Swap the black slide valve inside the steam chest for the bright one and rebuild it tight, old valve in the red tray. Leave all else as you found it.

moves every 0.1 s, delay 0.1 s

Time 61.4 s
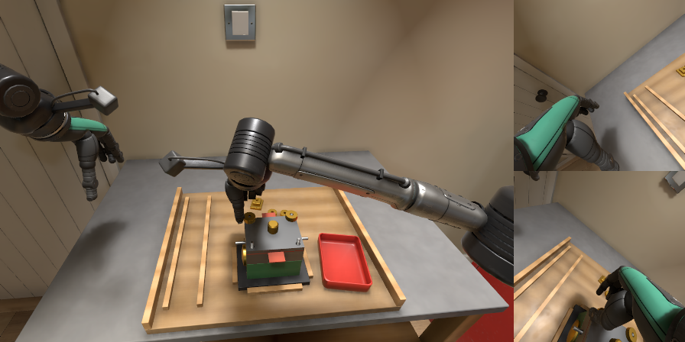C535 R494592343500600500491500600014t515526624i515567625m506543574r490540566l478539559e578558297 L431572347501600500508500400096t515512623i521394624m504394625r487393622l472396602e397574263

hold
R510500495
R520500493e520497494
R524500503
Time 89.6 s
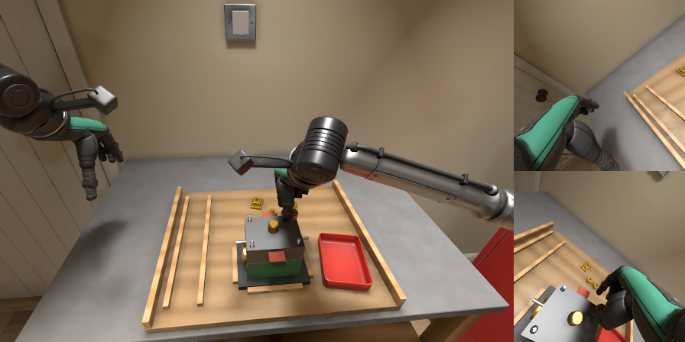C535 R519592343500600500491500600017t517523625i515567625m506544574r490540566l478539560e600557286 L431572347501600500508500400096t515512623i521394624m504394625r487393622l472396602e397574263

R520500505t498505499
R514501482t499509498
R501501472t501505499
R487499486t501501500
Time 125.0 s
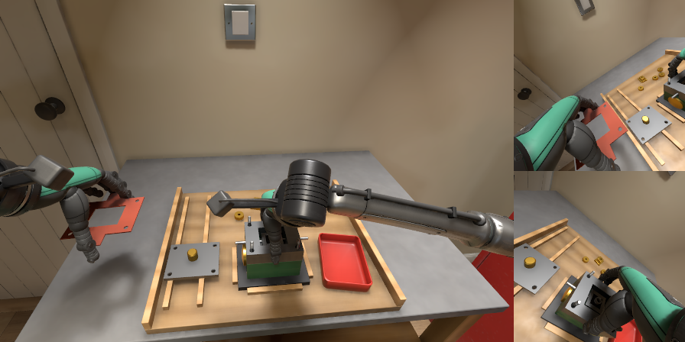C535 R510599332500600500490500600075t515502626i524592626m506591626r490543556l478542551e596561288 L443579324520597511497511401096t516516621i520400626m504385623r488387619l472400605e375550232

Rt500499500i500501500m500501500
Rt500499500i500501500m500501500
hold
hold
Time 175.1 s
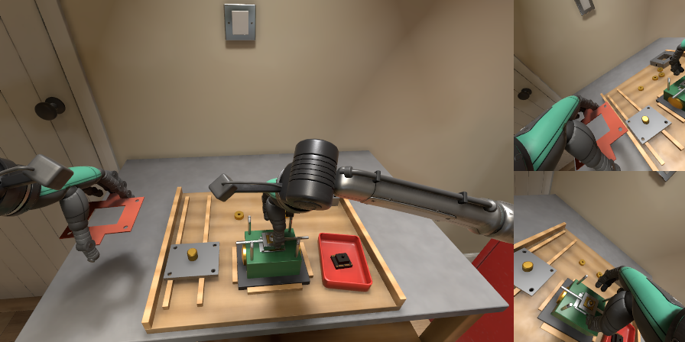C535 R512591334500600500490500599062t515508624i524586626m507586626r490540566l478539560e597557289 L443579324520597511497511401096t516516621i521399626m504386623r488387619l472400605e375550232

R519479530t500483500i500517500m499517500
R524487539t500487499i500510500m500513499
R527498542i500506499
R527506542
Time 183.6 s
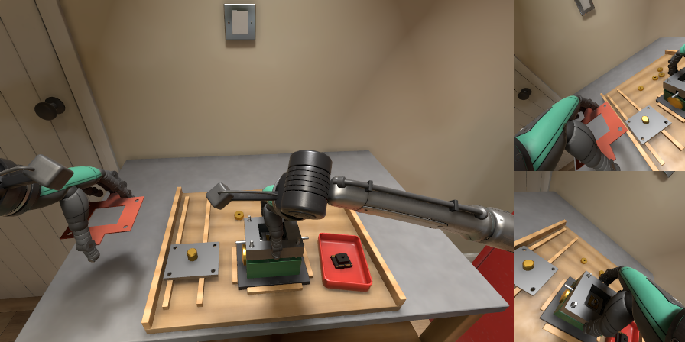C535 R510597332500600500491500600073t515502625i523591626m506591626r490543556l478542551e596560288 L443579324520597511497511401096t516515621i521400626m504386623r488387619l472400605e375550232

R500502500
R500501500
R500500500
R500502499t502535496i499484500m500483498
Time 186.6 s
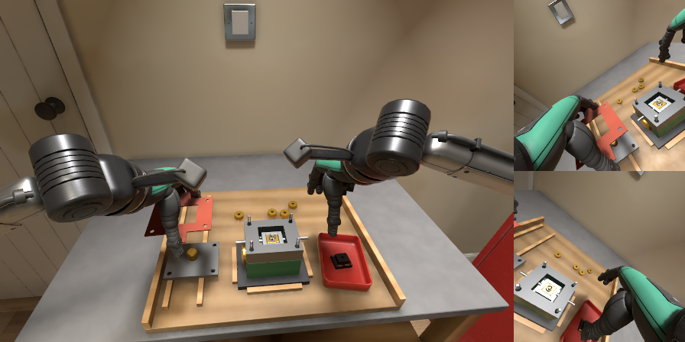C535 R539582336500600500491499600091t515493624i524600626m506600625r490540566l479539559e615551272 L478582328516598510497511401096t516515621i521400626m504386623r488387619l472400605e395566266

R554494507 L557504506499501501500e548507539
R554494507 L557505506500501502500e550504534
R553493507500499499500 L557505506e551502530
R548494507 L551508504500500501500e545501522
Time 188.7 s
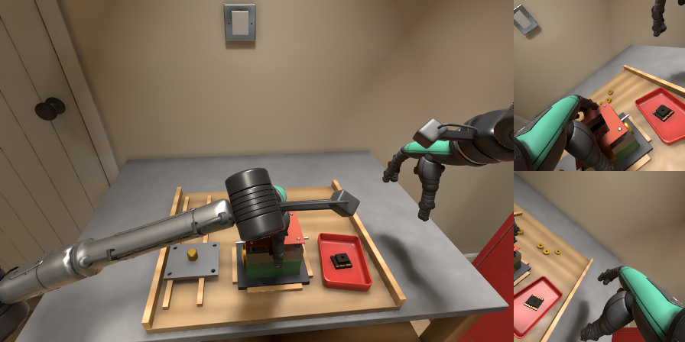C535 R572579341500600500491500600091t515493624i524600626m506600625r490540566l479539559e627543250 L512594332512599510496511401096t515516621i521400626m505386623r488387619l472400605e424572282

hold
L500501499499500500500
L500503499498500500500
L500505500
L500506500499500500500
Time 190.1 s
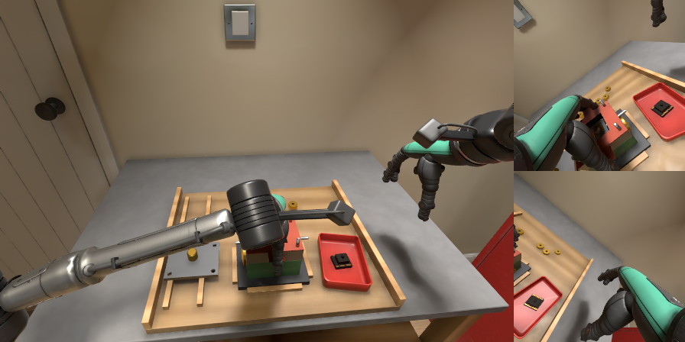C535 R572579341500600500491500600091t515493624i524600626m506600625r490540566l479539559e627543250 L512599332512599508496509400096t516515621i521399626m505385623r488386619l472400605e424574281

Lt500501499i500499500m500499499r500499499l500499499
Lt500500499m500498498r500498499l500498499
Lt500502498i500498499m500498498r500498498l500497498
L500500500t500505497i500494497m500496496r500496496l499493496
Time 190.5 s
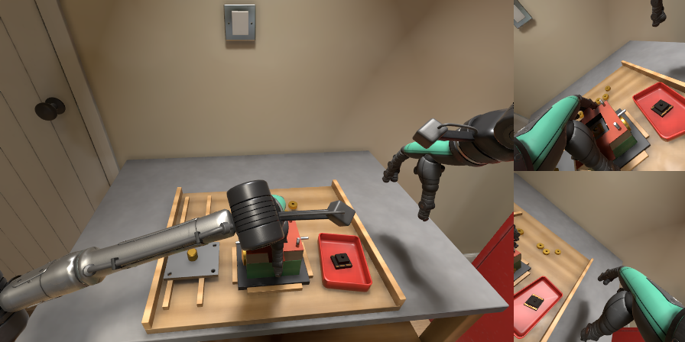C535 R572579341500600500491500600091t515493624i524600626m506600625r490540566l479539559e627543250 L512599331512599508496509400096t516517620i521397625m505383621r488384617l472400605e424574281

Lt501509495i500481489m500493493r500493493l500487491
Lt499509495i500483490m500495495l499483487
Lt497505497i500490493m500499498r500497498
Lt499501498i500498498r500500501
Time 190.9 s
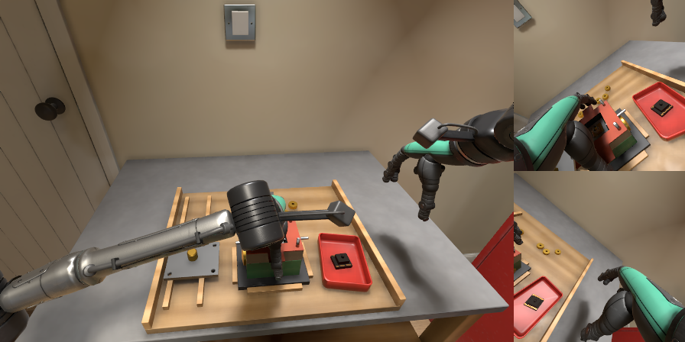C535 R572579341500600500491500600091t515493624i524600626m506600625r490540566l479539559e627543250 L512599331512599508496508400096t516527615i521380615m504376615r488377611l472387596e424574281

hold
L500497500t501501499r500501501l500498498
L500485500m500501500
L500471500
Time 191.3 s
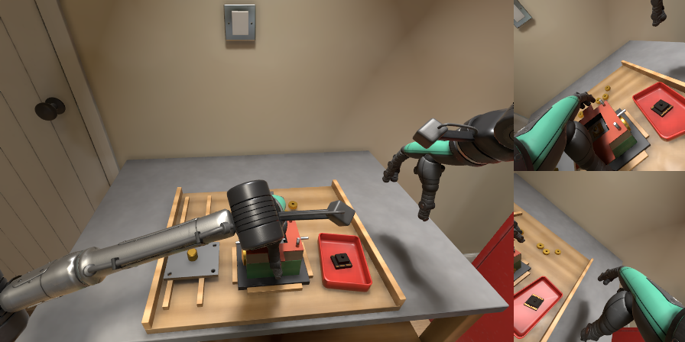C535 R572579341500600500491500600091t515493624i524600626m506600625r490540566l479539559e627543250 L512598331512599508496508400096t516525615i521380615m504378615r488378612l472384593e424573282

L500465500e504483509
L500469500
L500481500
hold
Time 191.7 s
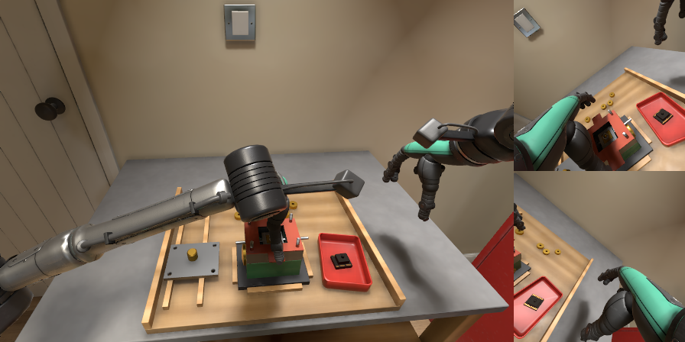C535 R572579341500600500491500600091t515493624i524600626m506600625r490540566l479539559e627543250 L512586332512599508496509400096t515527614i521380615m505379615r488378612l472384593e425568284

hold
hold
Li500500501
Lt500497502i501504503m500502502r499509503l499499499
Lt502493505i502509507m501507505r499542504l501520511
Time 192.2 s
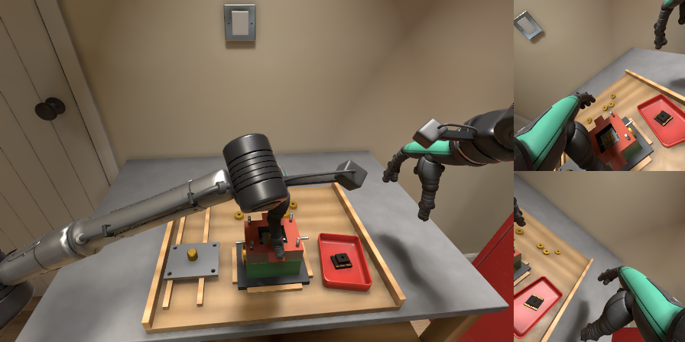C535 R572579341500600500491500600091t515493624i524600626m506600625r490540566l479539559e627543250 L512585331512599508496508400096t515527614i521380616m505379616r488380613l472384593e426568285

Lt500488508i502514509m501512508r501574480l504556509
Lt501488507m502512508r503567455l507573481
L500499500t501492504r502534455l506552455
Lt499496502r501508474l503520462
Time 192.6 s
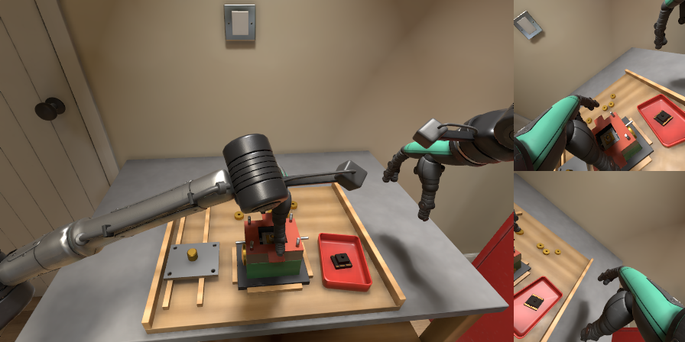C535 R572579341500600500491500600091t515493624i524600626m506600625r490540566l479539559e627543250 L512585331512599508496508400096t516515622i523393624m506391624r489457583l477453590e426568285

Lm500502500r501501494l501502482
Lr500500498l501500498
L497499500t500494502i500509501m500506500r500500497l500500497
L492498500499499501500t500489501i500514501m500511500
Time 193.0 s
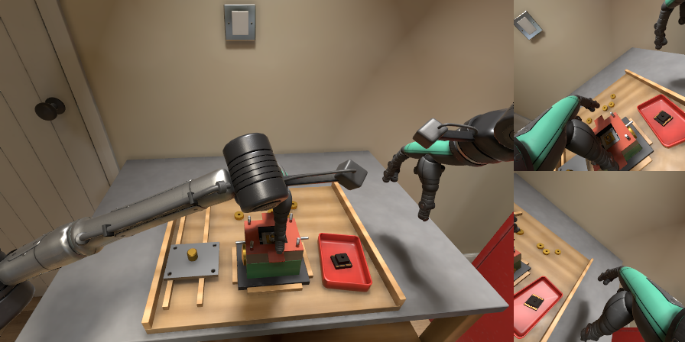C535 R572579341500600500491500600091t515493624i524600626m506600625r490540566l479539559e627543250 L512585332512599508496508400096t515512623i523395624m506394625r490459569l479462562e426567285

L487497500t500487501i500514500m500512500
L483497500499498502500t500489500i500512500m500512500
L479498500499498502500t500490500i500512500m500512500
L477498500499498502500t500489500i500513500m500512500
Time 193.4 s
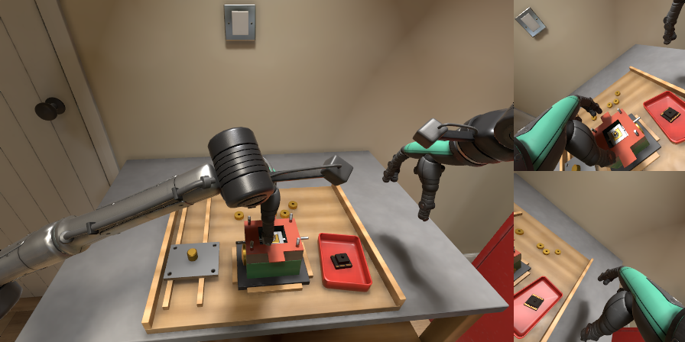C535 R572579341500600500491500600091t515493624i524600626m506600625r490540566l479539559e627543250 L505584332510599507499507400067t515496625i523415625m506411625r490460566l479461560e421567283

L476499500498498502500t500489500i500512500m500512500
L475501500498497502500t500490500i500505500m500512500
L475503500498497502500t500490500i500504500m500505500
L476506501499498502500t500497500m500505500e483498492
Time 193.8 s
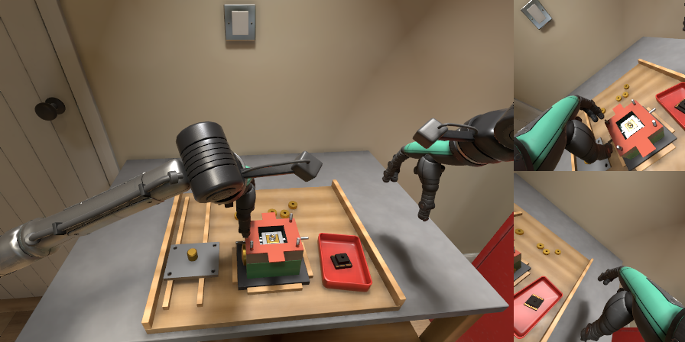C535 R572579341500600500491500600091t515493624i524600626m506600625r490540566l479539559e627543250 L496584332507600505502505400044t515484625i523426625m506425625r490460566l479461560e416567281

L478509501499498502500t500497500
L479512500498498502500i500501500m500502500
L480514500498498502500t500493499i500504500m500503499r500500498l500499498
L480515500499498502500t500498500i500501500m500501500r500501500l501500500
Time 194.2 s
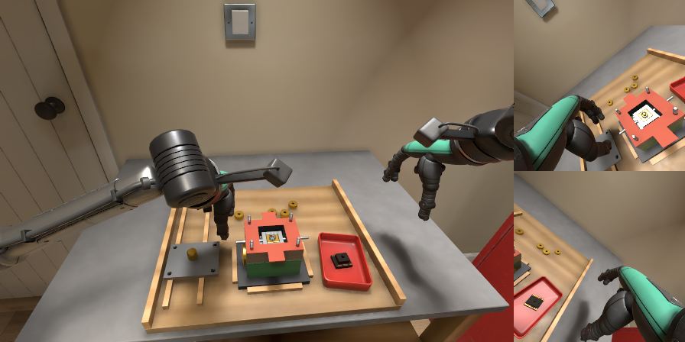C535 R572578341500600500491500600091t515493624i524600626m506600625r490540566l479539559e627543250 L486589332504600503505502400036t515479625i523429625m506428625r490460566l478461559e408567276

L481516500499498502500r500500501
L481516499499498502500r500500501l500500501
L481516499499498501500
L482515500499498501500i500499500
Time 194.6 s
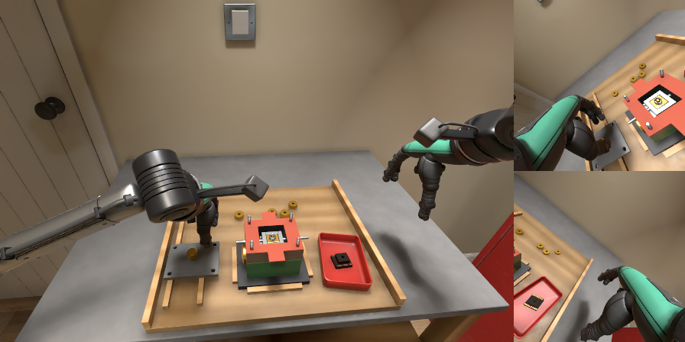C535 R572578341500600500491500600091t515493624i524600626m506600625r490540566l479539559e627543250 L478595332502600502508501400035t515478625i523429625m506428625r490460566l479461560e403569271

L483514500
L486512500499499502500
L489509500
L492507500499499501500
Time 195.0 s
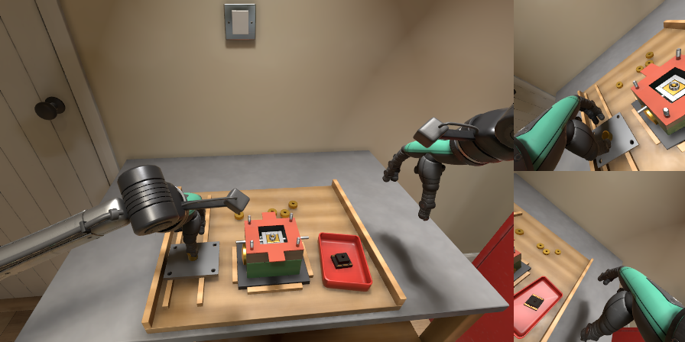C535 R572578341500600500491500600091t515493624i524600626m506600625r490540566l479539559e627543250 L472600332500600500509500400035t515478625i523428625m506428625r490460566l478461560e399570267

L495504500
hold
L499500500
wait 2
L499506498
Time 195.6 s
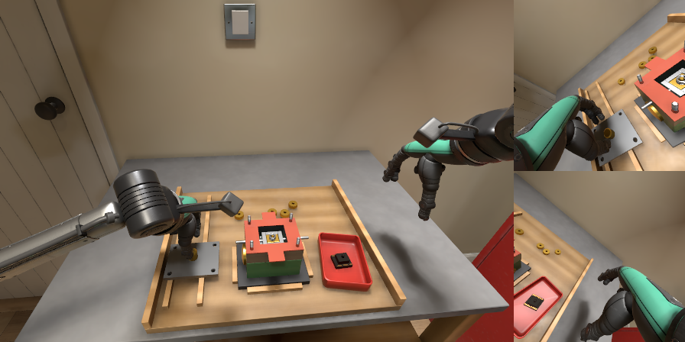C535 R572578341500600500491500600091t515493624i524600626m506600625r490540566l479539559e627543250 L470602332500600500510500400035t515478625i523428625m506428625r490460566l478461560e398570267

L499512498
L499516498e498502496
L500514499
L500511500
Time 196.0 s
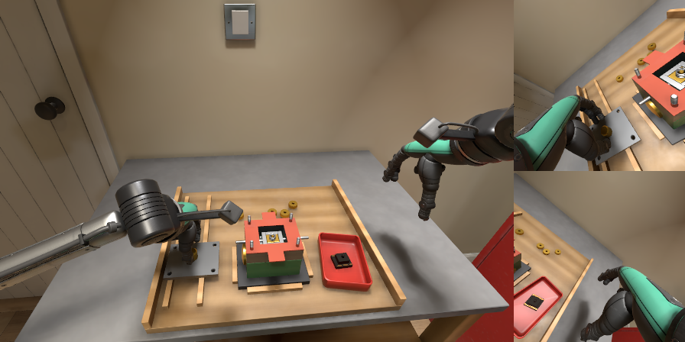C535 R572578341500600500491500600091t515493624i524600626m506600625r490540566l479539559e627543250 L470607331500600500510500400035t515478625i523428625m506428625r490460566l478461560e398571265

L500508500
L500505500
hold
hold
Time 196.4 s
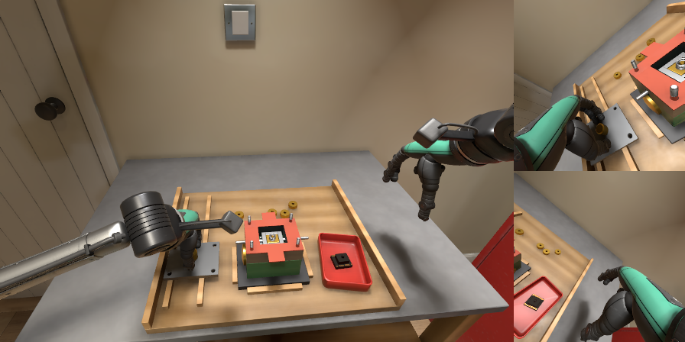C535 R572579341500600500491500600091t515493624i524600626m506600625r490540566l479539559e627543250 L470610331500600500510500400035t515478625i523428625m506428625r490460566l478461560e398572265

Lt500496500i500503500m500503500
Lt500494500i500505500m500505500
Lt500494500m500505500
Lt500494500i500505500m500505500
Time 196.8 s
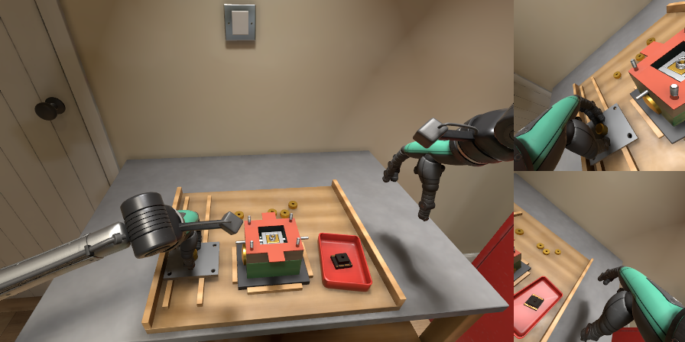C535 R572578341500600500491500600091t515493624i524600626m506600625r490540566l479539559e627543250 L470610331500600500510500400026t515473625i523432625m506433625r490460566l478461560e398572265

Lt500495500i500505500m500505500
Lt500495500i500505500m500505500
Lt500495500i500505500m500505500
Lt500500499i500505500m500505500
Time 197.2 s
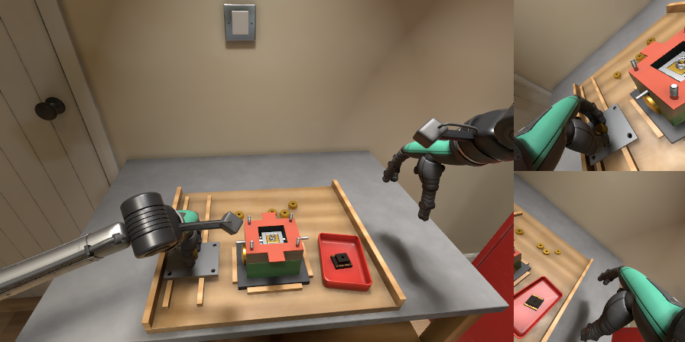C535 R572578341500600500491500600091t515493624i524600626m506600625r490540566l479539559e627543250 L470610331500600500510500400015t515469625i523438626m506438626r490460566l478461560e398572265

Li500505500m500501500
Lt501489497i500503499m500504498r500500499l501500499
Lt502479494i499506497m499507496r500500497l501500497
L500499499t502476493i499507497m499508496
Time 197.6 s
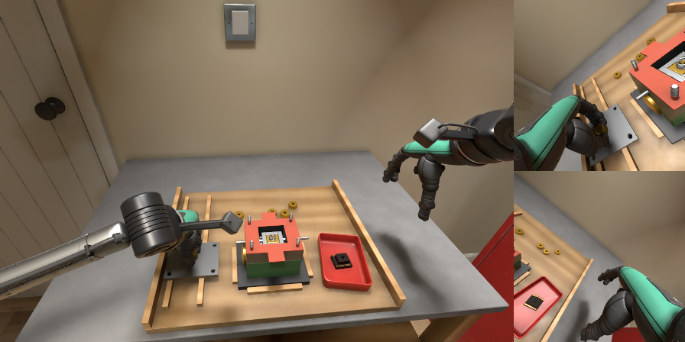C535 R572578341500600500491500600091t515493624i524600626m506600625r490540566l479539559e627543250 L470610331500600500510500400013t515468624i524440626m506440625r490460566l479461559e398572264

Lt502479493i498509497r500500497l501500497
Lm500510496r500500497l501500497
Li498510496r500500497
Lt502480492i498511496r500500497l500500498
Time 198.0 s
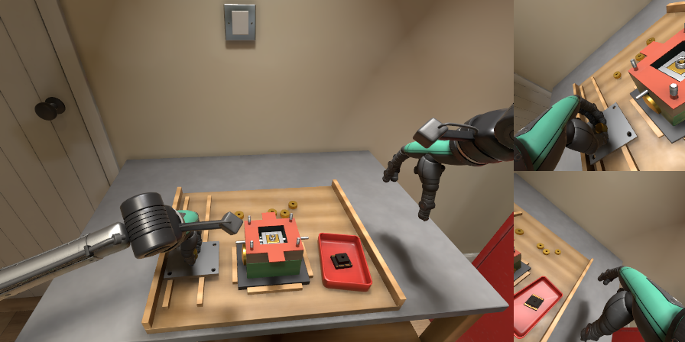C535 R572578341500600500491500600091t515493624i524600626m506600625r490540566l479539559e627543250 L470610331500600500510500400011t515466624i524439625m506440625r490460561l479461555e398572264

Lt502479492m500510495r500500497l500500498
Ll500500498
Lm499511495r500499498l500499498
Lt502478492
L500498500
Li498512496r500499499l500499499
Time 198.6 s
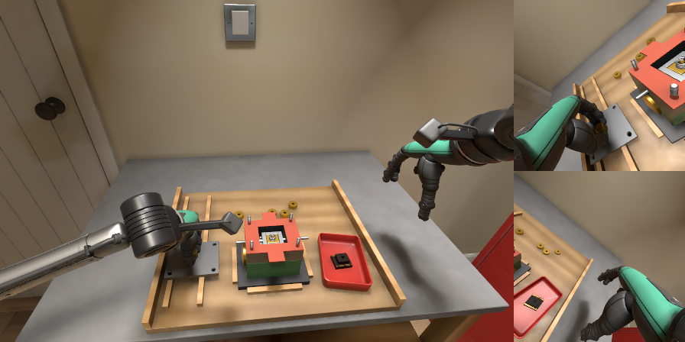C535 R572578341500600500491500600091t515493624i524600626m506600625r490540566l479539559e627543250 L470610331500600500510500400011t515466624i524439625m506440625r490459558l479460552e398572264

hold
hold
R514500500 L503487500r499499499l500499500
R527500502499500501500 L506474500
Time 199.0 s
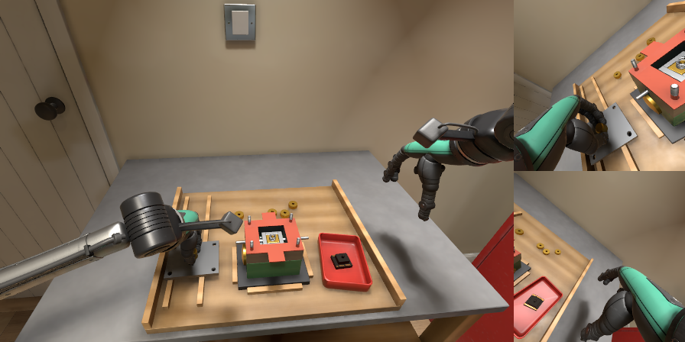C535 R573578341500600500490500600091t515493624i524600626m506600625r490540566l479539559e627543250 L470610331500600500510500400011t515466624i524439625m506440625r490459557l478459551e398572264

R532500502 L512460500
R527500502 L518452501
R516500501 L526451501e522484527
R507500500 L532456501e529484530
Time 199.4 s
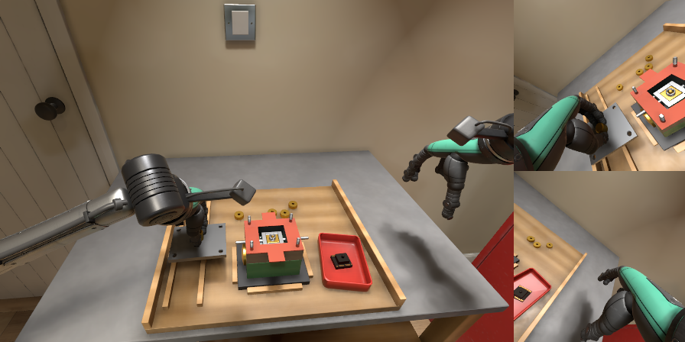C535 R585579342500600499491501600091t515493624i524600626m506600625r490540566l479539559e628541244 L477591331500600500510500400011t515466624i524439625m506440625r490458556l478458551e404567273

L540467502500499500500e536487530
L547478502e543491528
L551489501e545493524
L551496501e544495519
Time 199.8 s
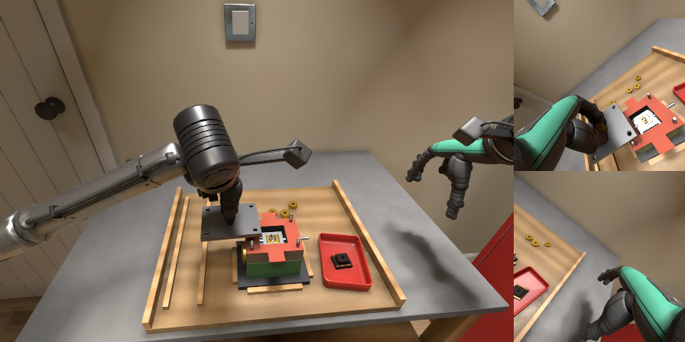C535 R585579342500600499491501600091t515493624i524600626m506600625r490540566l479539559e629541244 L495582332500600499511499401011t515466624i524439625m506440625r490458556l478458551e421563284

R499499499 L543500500e538496513
L532501500e527493509
L517500500e513493505
hold
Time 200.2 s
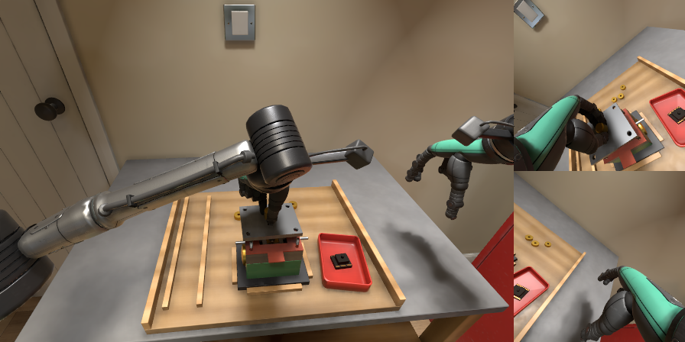C535 R585579342500600499491501600091t515493624i524600626m506600625r490540566l479539559e628541244 L509583332499600499511499401011t515466624i524439625m506440625r490458556l478458551e432561289

hold
hold
hold
hold
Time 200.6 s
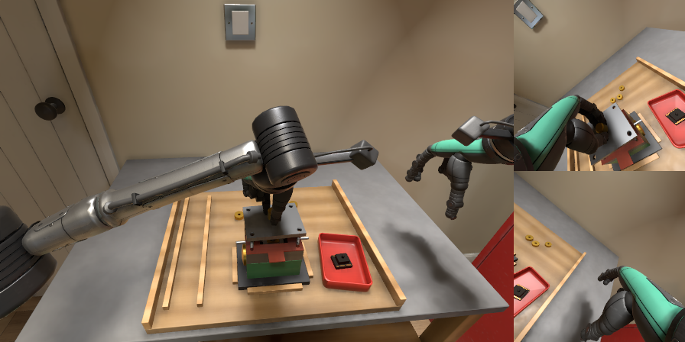C535 R585579342500600499491501600091t515493624i524600626m506600625r490540566l479539559e629541244 L510583332500600499511499401011t515466624i524439625m506440625r490458556l478458551e432561289

L500499499501501501500
L501501497502502501500
L501502496502503501500
L501503497
